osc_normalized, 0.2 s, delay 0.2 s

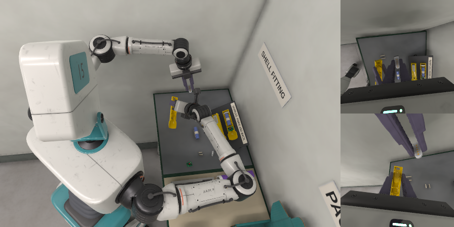R 513 3 109, 27 68 -68, 60 -68 -43, 29. L 590 -19 186, 19 -17 -97, 71 -65 26, 15. Base. Camera -36 -343 1043, 44 30 -85, 63 -78 5

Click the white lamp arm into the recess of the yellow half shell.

[0.071, 0.057, 0.211, 0.339, 0.119, -0.017, 0.67, -0.043, -0.085, 0.257, -0.057, -0.114, -0.086, 1.00, 0.000, 0.000, 0.000]
